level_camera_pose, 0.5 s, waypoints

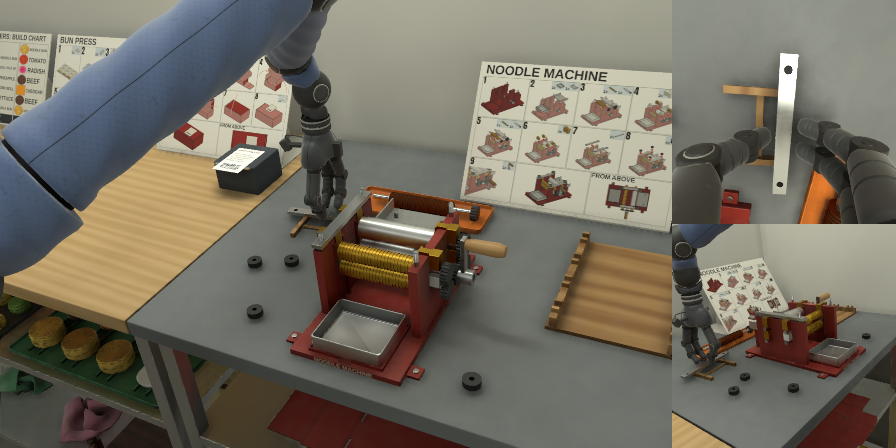R -97 719 1249, 0 100 0, 39 0 92, 29, tips 0 -27 177, 15 25 178, -15 25 178. Base. Camera 760, -6 52 85, 99 11 0
R476680562500600500539500592029t500500500i500500500m500500500 B500500500

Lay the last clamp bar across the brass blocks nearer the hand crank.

R476683562500600500539500592003t500512497i500491498m500491498
